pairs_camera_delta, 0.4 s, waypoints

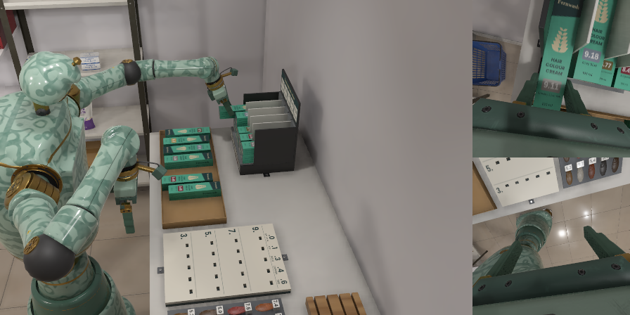R -261 134 1213, -1 80 59, 13 59 -80, 110. L -25 -193 1955, 41 70 59, 14 59 -80, 44. Base. Camera 1140, 1 -80 -60

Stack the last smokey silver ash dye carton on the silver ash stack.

R: position x=+0 y=+1 z=+0 rotation rx=+0.1 ry=+0.1 rz=-0.1 | L: position x=+0 y=+0 z=+0 rotation rx=-0.7 ry=+0.0 rz=+0.0 grip=+10 | base forward=+0 left=+0 turn_left=+0.0
